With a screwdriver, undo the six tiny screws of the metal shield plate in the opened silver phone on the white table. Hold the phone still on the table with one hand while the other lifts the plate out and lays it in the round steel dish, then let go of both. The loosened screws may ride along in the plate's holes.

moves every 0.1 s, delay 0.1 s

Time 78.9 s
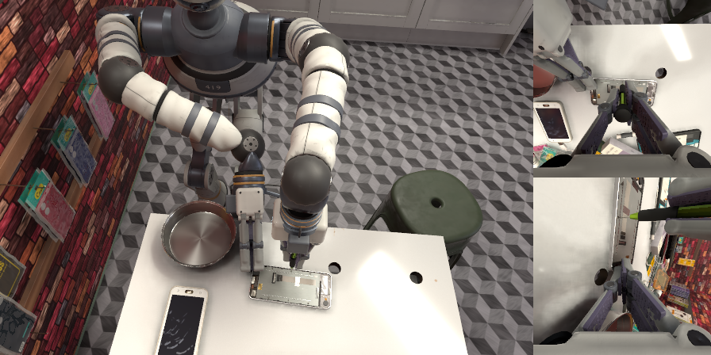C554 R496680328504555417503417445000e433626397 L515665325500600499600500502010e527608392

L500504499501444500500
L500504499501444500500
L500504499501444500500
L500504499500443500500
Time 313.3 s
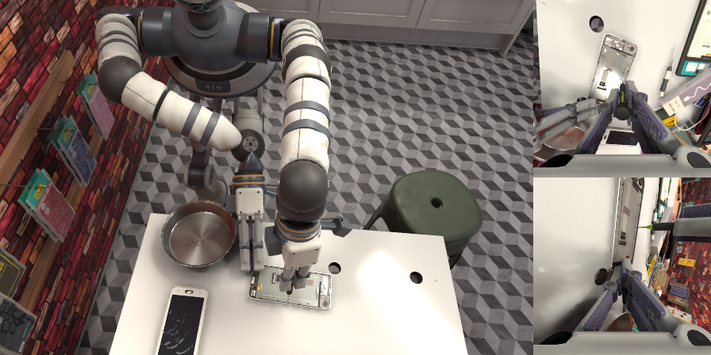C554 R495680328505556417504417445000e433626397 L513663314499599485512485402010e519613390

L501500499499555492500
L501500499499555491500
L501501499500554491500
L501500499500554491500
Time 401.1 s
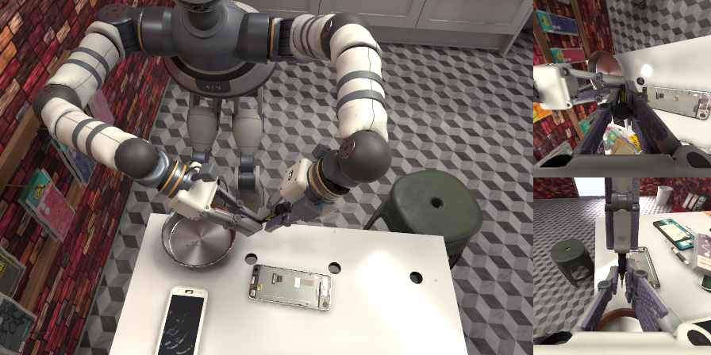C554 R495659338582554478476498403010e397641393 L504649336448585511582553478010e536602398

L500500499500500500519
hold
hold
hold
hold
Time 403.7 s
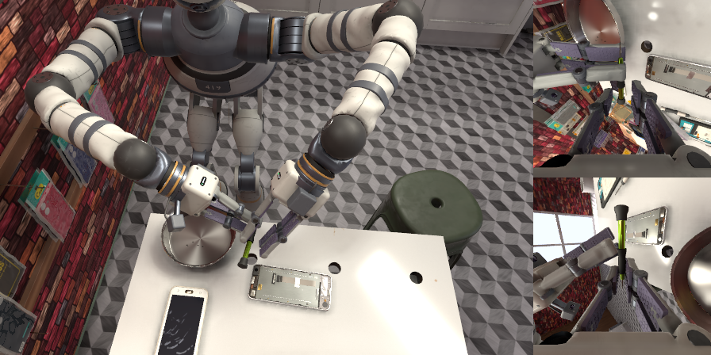C554 R495658338582553479448585511010e396634394 L499654328443573462582553478030e561602410

L499502501e503504499
L498503501e504505499
L497503501e503505499
L497503501e502504499
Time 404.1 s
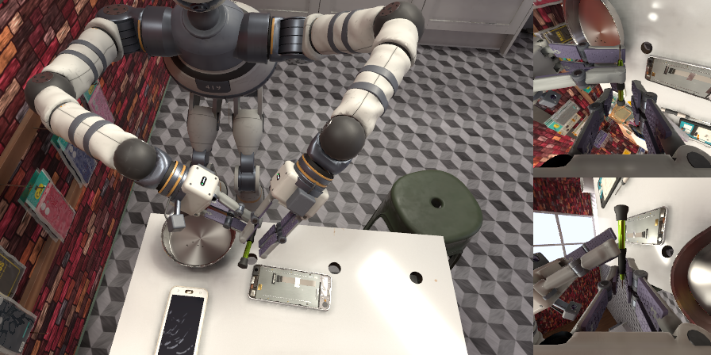C554 R495658338582553479448585511010e396634394 L498655328443573462582553478030e562603409

L498503501e503504499
hold
hold
hold
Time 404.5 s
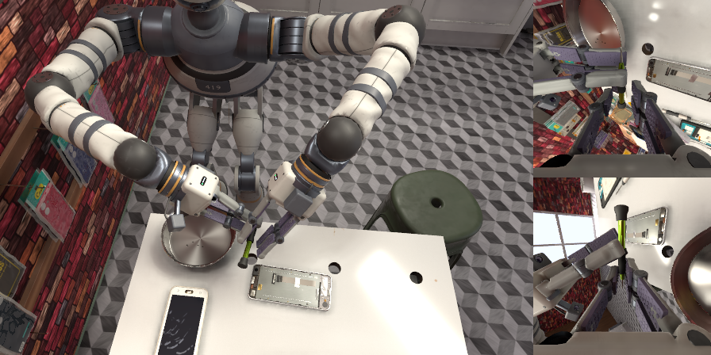C554 R495658338582553479448585510010e396634394 L497656328443573462582553478030e563605409

L500500500500499501470
hold
L500500500500500500500
hold
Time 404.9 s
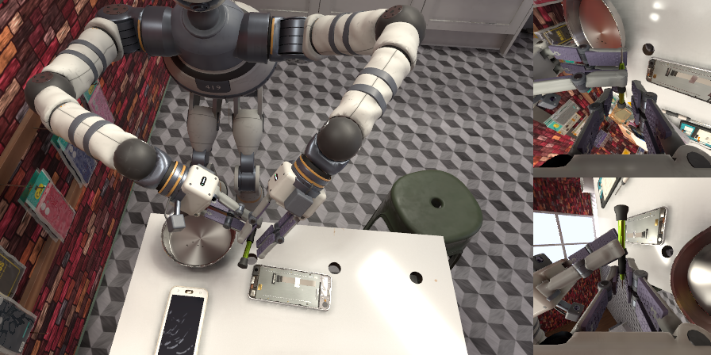C554 R495658338582553479448585511010e396634394 L497656329443572462582553479030e563605409

hold
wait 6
L500500501
hold
hold
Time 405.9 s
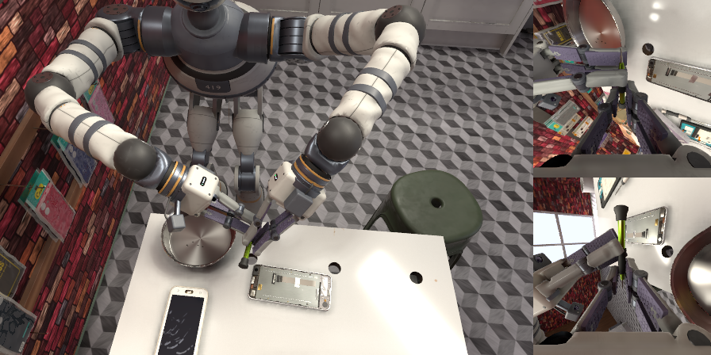C554 R495658338582553479448585510010e396634394 L497656329443573462582553478010e563605409

hold
R500500499500500500510
R500500499500501500508
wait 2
R500500500500500500500
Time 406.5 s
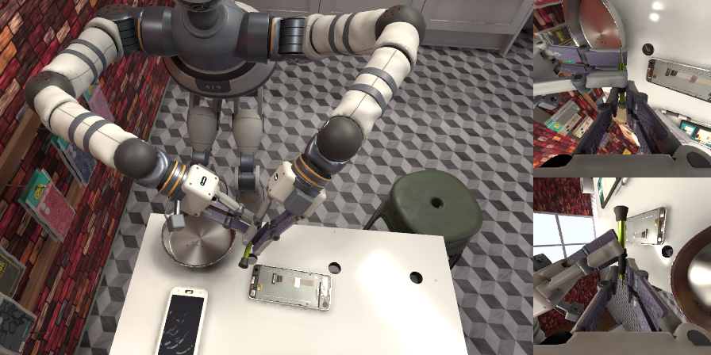C554 R495658338582553479448585511017e396633394 L497656329443573462582553478010e563605409

hold
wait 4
R498499501
R494497502
R488492503
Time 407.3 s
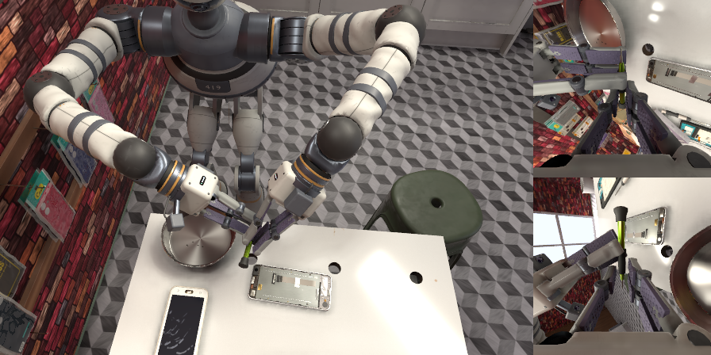C554 R494658339582553479448585511018e396633394 L497656329443573462582553478010e563605409

R483488504499499500500
R480487504497497501500 L500499496
R483490504494495502500 L501499490e498507493
R488494502490493504500 L502500483500501499500e495511488
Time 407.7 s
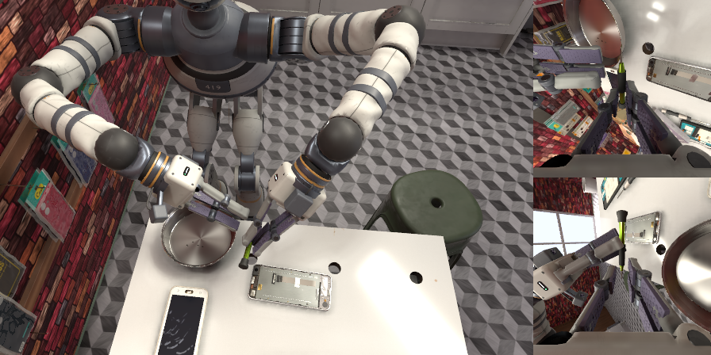C554 R487654340582553479447585507019e390632396 L497656328443573462582553478010e563605409

R493497499487491505500 L503501475498501498500e489512483
R496499498485489506540 L502503472496503495500
R497501498485489506540 L502506473494506491500
R498500499485489506540 L501509477492508488500
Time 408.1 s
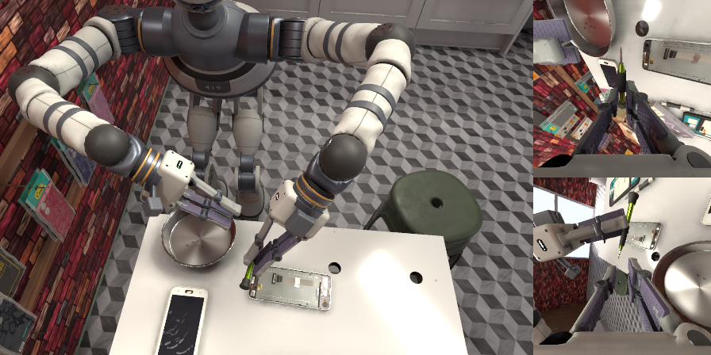C554 R484653340581555480442580484019e388632397 L498656318445575462584548474010e558609402

R498500499485489506540 L501511480491508486500
R497501499485489506540 L501512481490509485500
R497500498485489506540 L501513481490509484500
R497500498484489506518 L501513481490509484500
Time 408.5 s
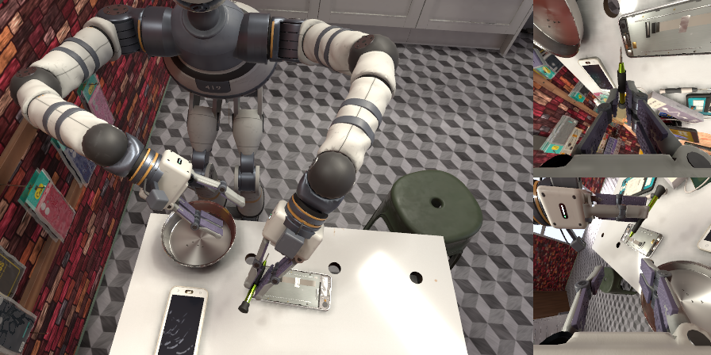C554 R483653339580557480440569458066e389633396 L499661310455580460587528458010e550612396

R498500498484489506500 L501513481490509485500
R497501499485490505500 L501512482491509485500
R497501498485489506500 L501512481491510485500
R497500498485489506500 L500512481490510484500
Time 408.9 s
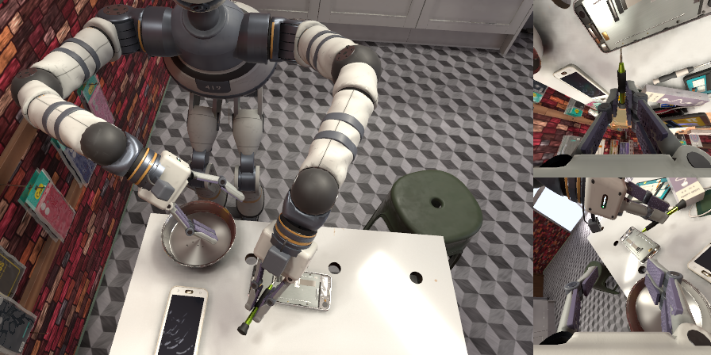C554 R482653339578559479444552436076e389633396 L499666302467583455583503445010e542614392

R498500498484489506500 L500512481490509484500
R497500498485490505500 L500512482491509485500
R497500498485490505500 L501513483491509486500
R497500498485489506500 L501515485492507488500
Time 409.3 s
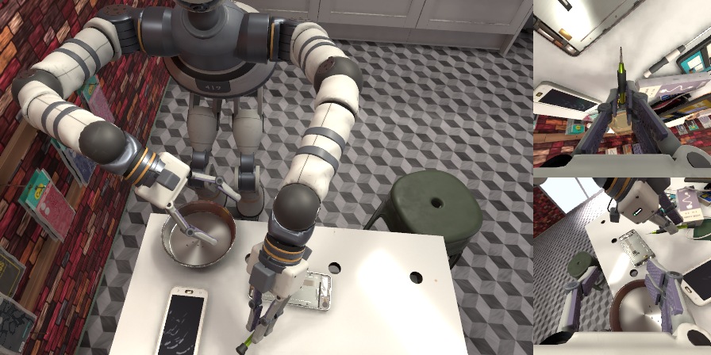C554 R481653338576561478452531418076e389634396 L499671294478583449573479435010e534618388

R498500499485489506500 L501515489494505492500
R497500499484489506500 L500514494497503495500
R497500498484490506500 L500511497
R497500498485490506500 L500507499
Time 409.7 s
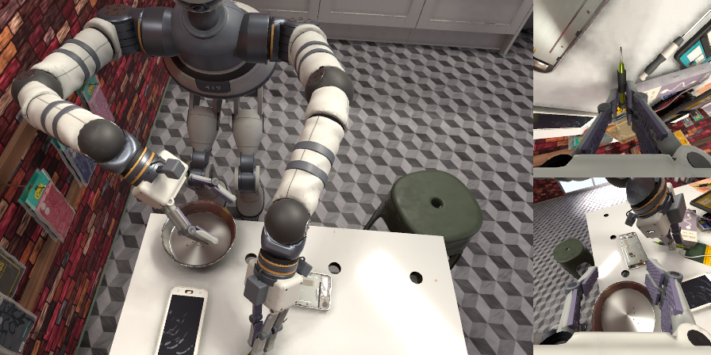C554 R480653337575562476464507407076e389634396 L500677291483581445566468432010e531622386

R498500499486490505500 L500503500
R498500499489491504500
R499500499492494503500
R500500499495497502500
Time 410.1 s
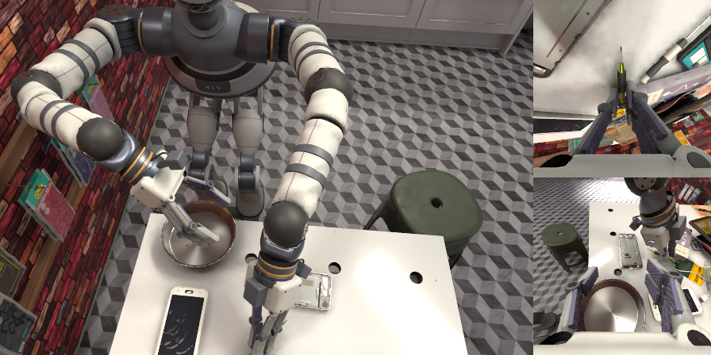C554 R479653337574562474477488403076e389634396 L499679291483581444566468432010e530623386

R500500500
hold
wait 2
L500501500
L500502500
